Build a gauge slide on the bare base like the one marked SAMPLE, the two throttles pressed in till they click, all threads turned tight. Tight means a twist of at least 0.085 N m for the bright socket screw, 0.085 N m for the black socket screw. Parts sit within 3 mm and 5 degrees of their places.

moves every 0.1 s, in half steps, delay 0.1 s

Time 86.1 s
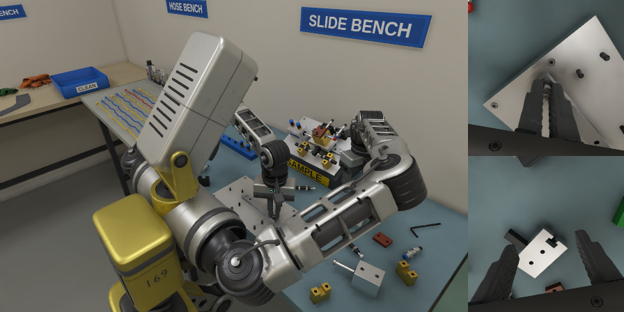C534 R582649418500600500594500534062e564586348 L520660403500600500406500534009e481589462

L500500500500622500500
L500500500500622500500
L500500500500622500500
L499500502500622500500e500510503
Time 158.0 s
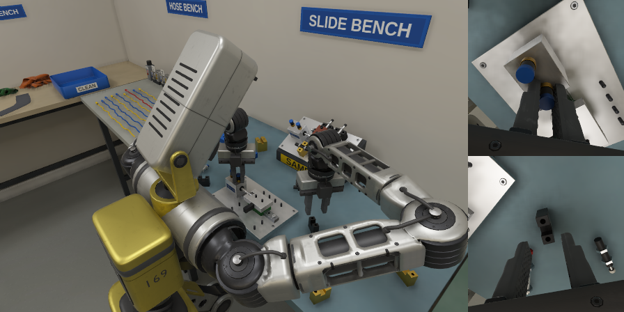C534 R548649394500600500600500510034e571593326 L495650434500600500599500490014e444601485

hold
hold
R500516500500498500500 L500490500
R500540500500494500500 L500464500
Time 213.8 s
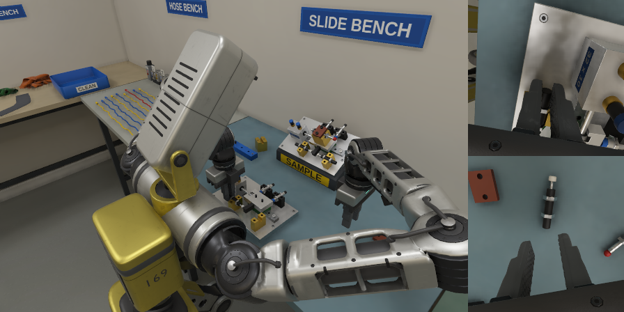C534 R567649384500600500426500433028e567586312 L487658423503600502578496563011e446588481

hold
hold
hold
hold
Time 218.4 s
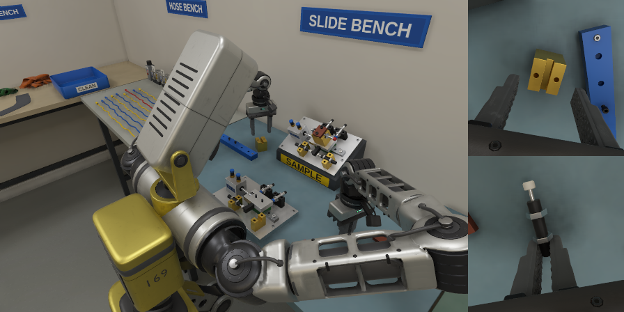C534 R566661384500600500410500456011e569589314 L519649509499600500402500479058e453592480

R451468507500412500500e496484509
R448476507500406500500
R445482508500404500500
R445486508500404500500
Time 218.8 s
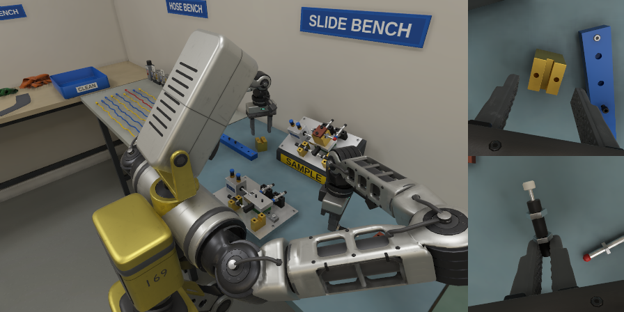C534 R556654386501600500452500412011e568586316 L519649509499600500402500479058e453591480

R448488507500404500500
R448486507499404502500e499494522
R448486507499404502500e498492523
R448486507500404500500e499494526
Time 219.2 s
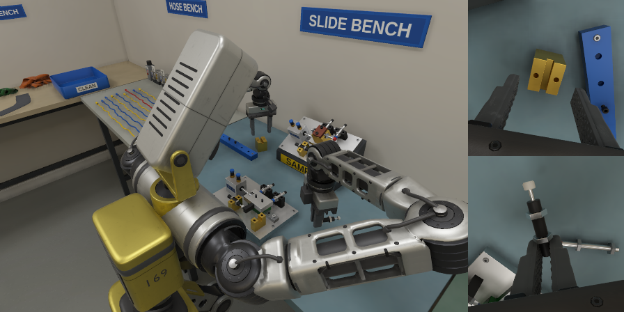C534 R545651387500600500520500402011e568586320 L519649509499600500402499479058e453592480

R448488507502406501500e500498527
R448486507502406501500e498498530
R445486508500404500500e498498533
R445488508500404500500e498498538
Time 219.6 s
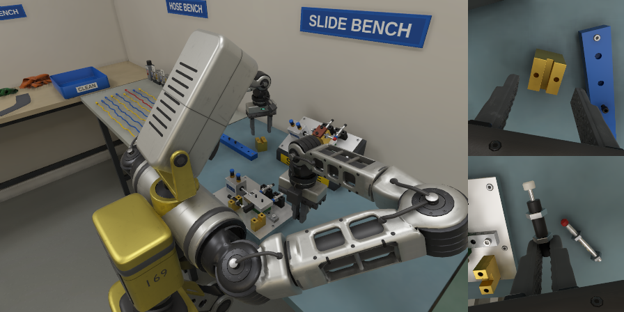C534 R534648389500600501579500438011e568585326 L519649509499600500402500479058e453592480

R448488507500404500500e497500539
R448490507500404500500e498502540
R448494507499406502500e496504544
R451502507499410502500
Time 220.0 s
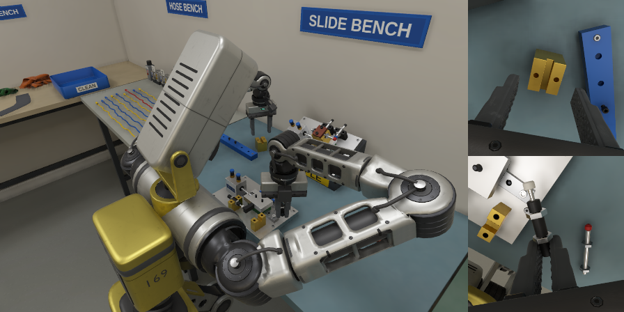C534 R522646390500600500600500504011e567585334 L519649509499600500402500479058e453592480

R454514506500418500500
R465526504502438501500
R480534503502466501500
R494530501500486500500
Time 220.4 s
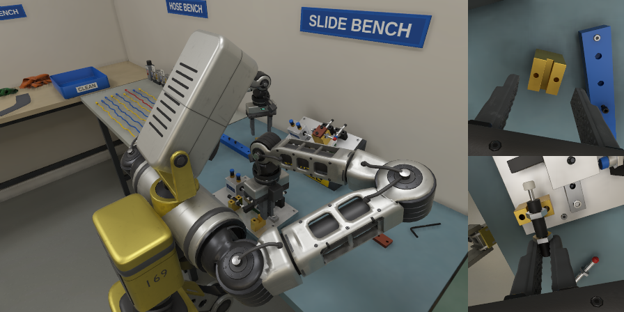C534 R513648392500600500581500559011e567588344 L519649509499600500402500479058e453592480

hold
R500504500
hold
hold
R501504498500502500500
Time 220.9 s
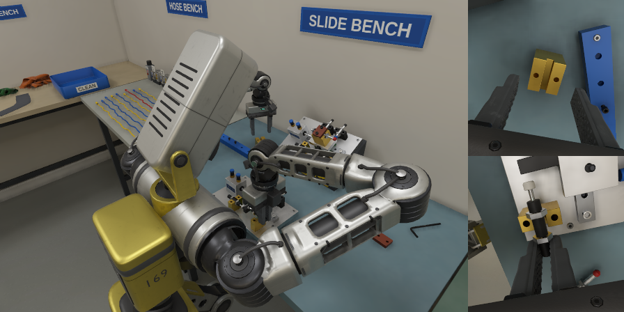C534 R512652392500600500577500564011e567590346 L519649509499600500402500479058e453592480

R501508498
R500512500
R500510500
R500506500
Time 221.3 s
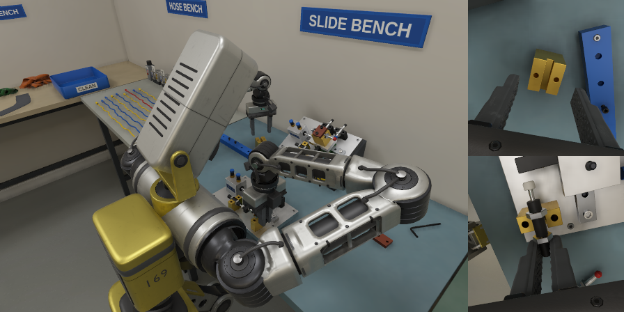C534 R512654392500600500578500563011e567591346 L519649509499600500402500479058e453592480

R500502500
hold
hold
R502506501498500503500
R502512501495500507500
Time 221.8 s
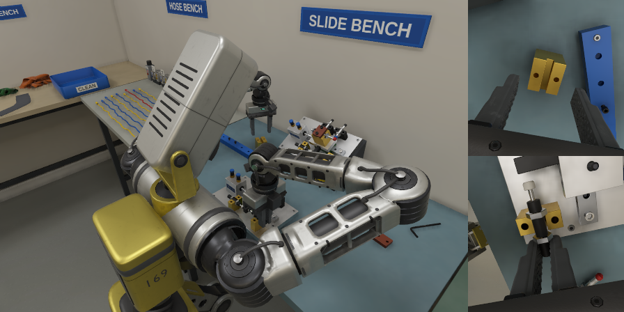C534 R512655392500600500578500563011e567591346 L519649509499600500402500479058e453592480

R502514501
R500512500
hold
hold
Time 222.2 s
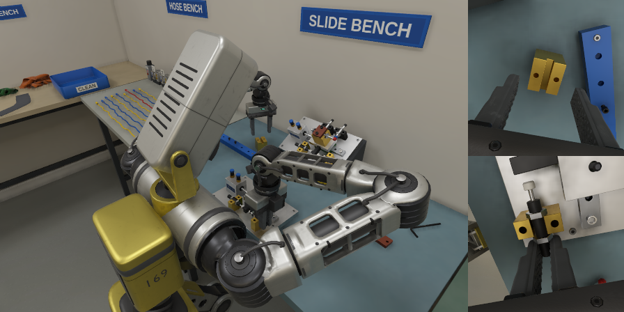C534 R512658392497600498578504563011e568593346 L519649509499600500402500479058e453592480

R500502500500500500511
hold
hold
hold
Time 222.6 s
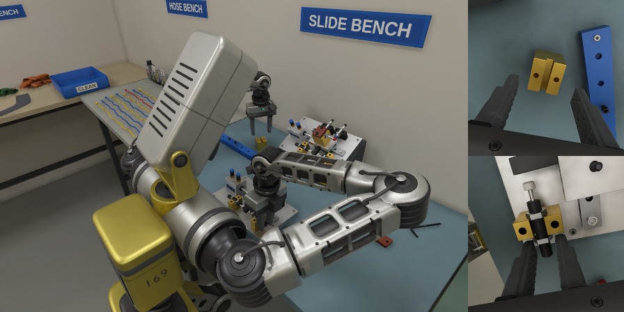C534 R512658392497600498578503563022e568594346 L519649509499600500402500479058e453592480

R500496500 L500502500
R500472500 L500518500
R503450500500498500500 L500532500500502500500
R513446492500482500500 L499526502
R527454480500460500500e506490460 L500508500
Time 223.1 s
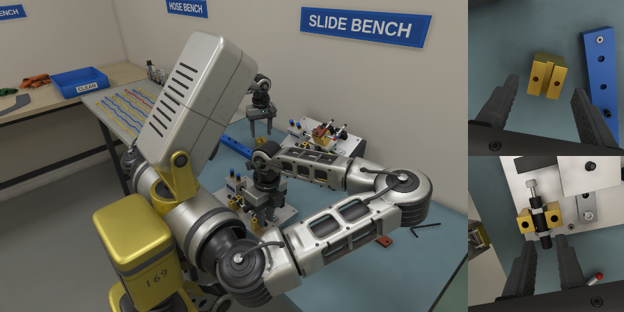C534 R513652392497600498577503563022e568591345 L519652509499600500402499479058e453593480

R546470464500432500500e514506439
R561486453501410498500e520524421
R569498448501400498500 L500500500
R569504448501396498500
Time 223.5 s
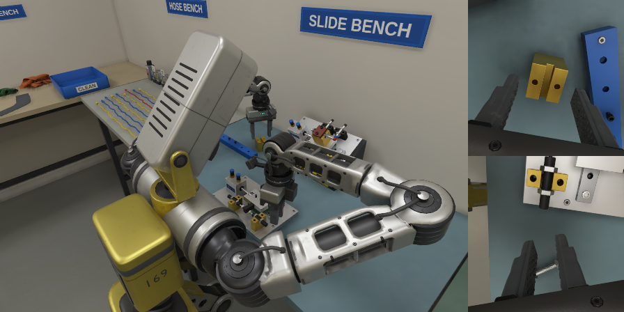C534 R521646385498600498542503591022e570592332 L519653509500600500402500480058e453594481

R566508449500396500500
R566510449502396501500e496538409
R568512450502396501500e489532406
R565510450503400500500
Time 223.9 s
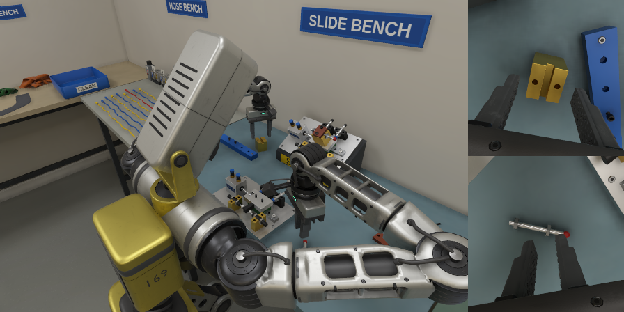C534 R536647374499600499469501595022e572602313 L519653509500600500402500480058e453593481

R553508460500416500500
R538506471500438500500
R520504485500466500500
hold
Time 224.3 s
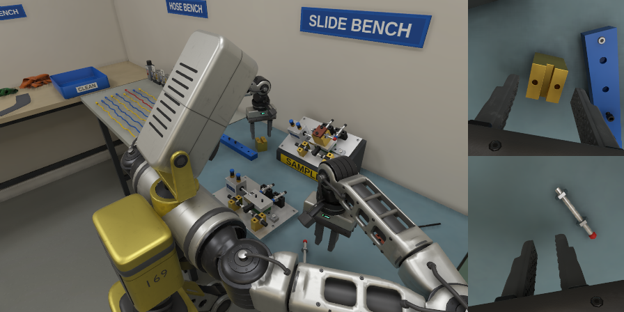C534 R547649365499600500420500560022e568607298 L519653509500600500402500480058e453594481

hold
hold
hold
R500500500500500500504 L500518500
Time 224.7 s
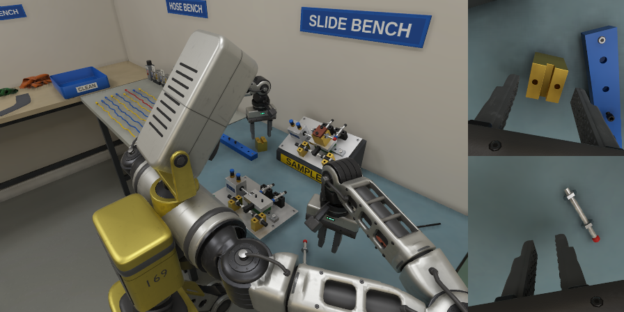C534 R548649365500600500417500556022e568608297 L519653509500600500402500480058e453594481

L500536500
L499542502
L500532500
L498518499
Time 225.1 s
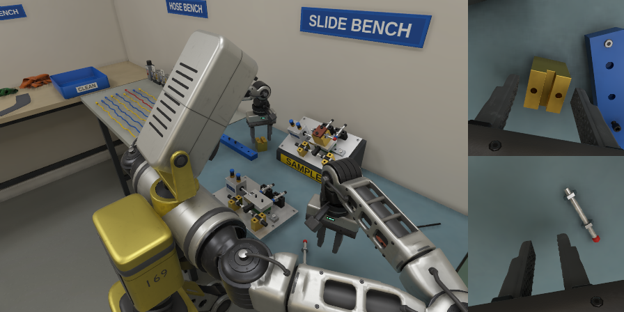C534 R548649365500600500417500556026e568608297 L519659509499600500402500480058e453596481

L500506500
hold
hold
L500500500500500500460
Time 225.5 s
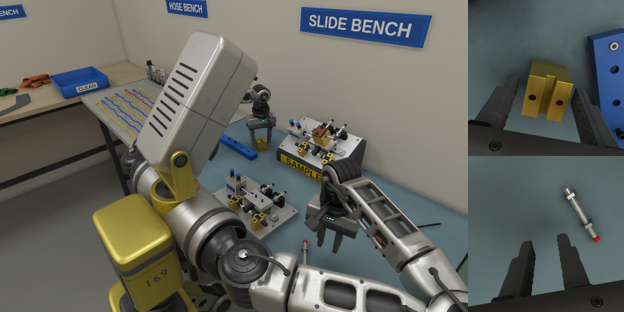C534 R548649365500600500417500556026e568608297 L519661509499600500402500480058e453597482

L500500500500500500460
L500500500500500500460
L500500500500500500490
L500496500500500500490
L500476497500502500490
L498452489500510500500
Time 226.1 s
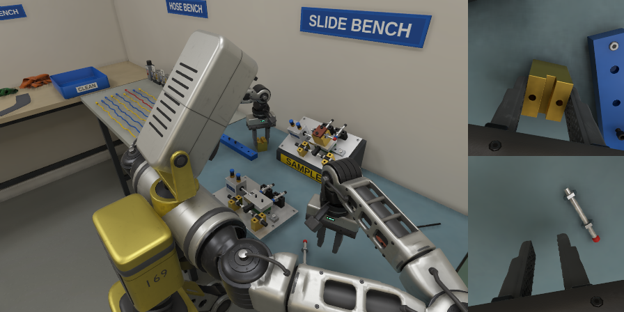C534 R548649365499600500417500556026e568608297 L519661509500600500402500480040e453597482

L497432459501534498500e479458495
L495428428500558500500
L494440402500578500500
L490456390500588500500
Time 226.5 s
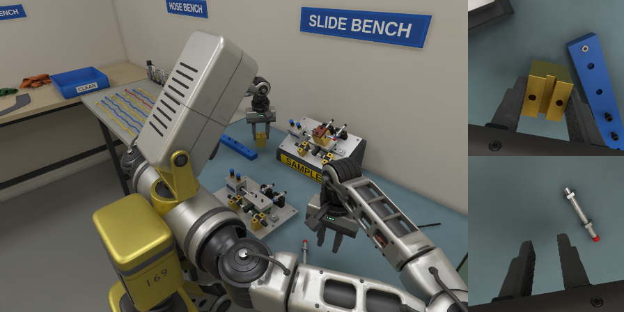C534 R548649365499600500417500556026e568607297 L518650501500600501400500503040e449590481

L489468384500594500500
L489474384500594500500
L490478383499596502500
L490478383499596502500e506484492
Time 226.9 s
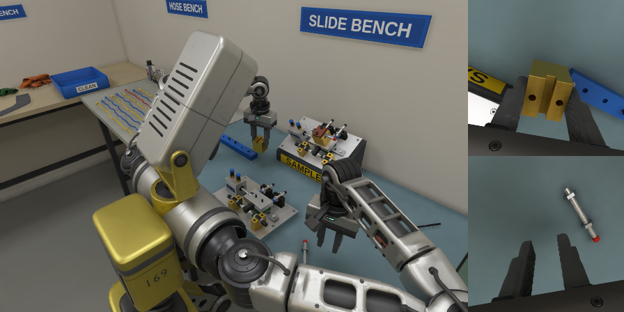C534 R548649365499600500417500556026e568608297 L516643477500600501423499564040e444586480

L490478383498594499500e513482489
L490478383498594499500e521484488
L490480383500596500500e529486487
L490482383499596502500e539486483
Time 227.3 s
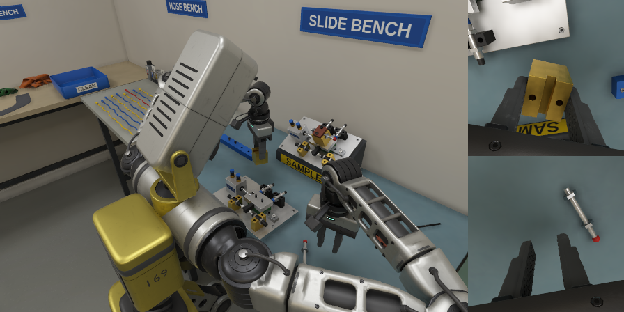C534 R548649365499600500417500556026e568608297 L513639453501600501482499598040e446583479

L491486385499594502500e547488479
L491492385497592500500e552490476
L492504394498584499500
L492514411500572500500
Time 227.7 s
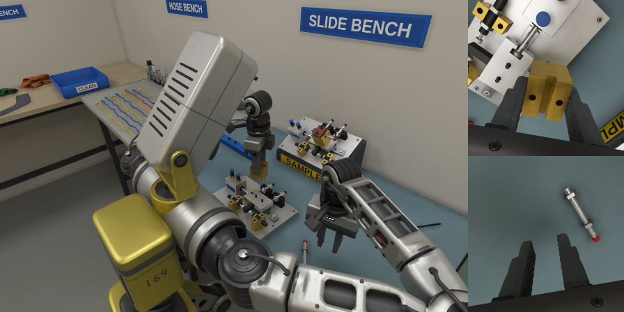C534 R548649365499600500417500556026e568608297 L511637428500600500550500587040e455580474

L495526445500546500500
L499530474498520499500
L499520494
L500506500500500500500
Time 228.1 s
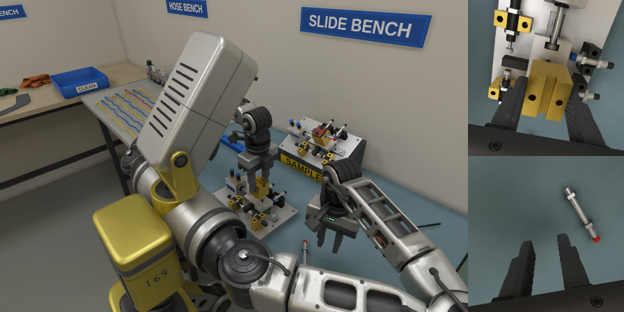C534 R548649365499600500417500556026e568608297 L510642415501600500578499563040e464582471

hold
hold
L502500501
L502506501
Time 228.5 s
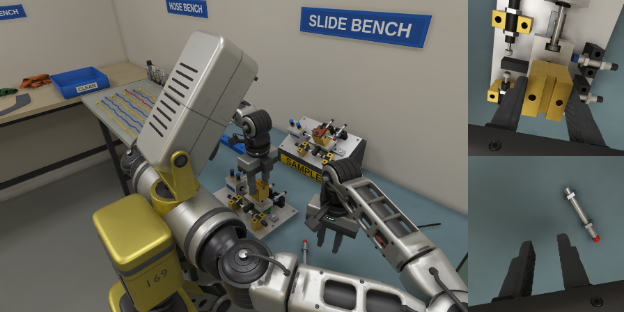C534 R548649365499600500417500556026e568608297 L510644415501600500578499563040e464583471

L500514500
L499520502
L500516500
hold
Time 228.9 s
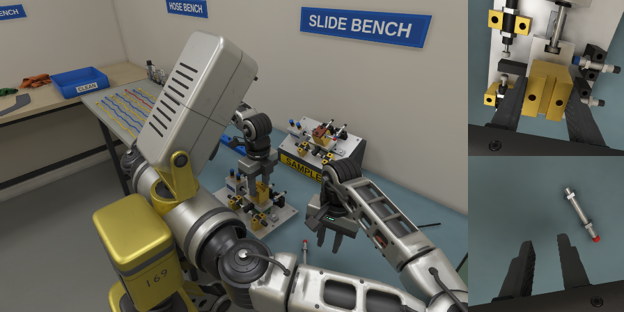C534 R548649365499600500417500556026e568608297 L510647415501600500578499563040e465584471

hold
L500502500500500500510
hold
hold
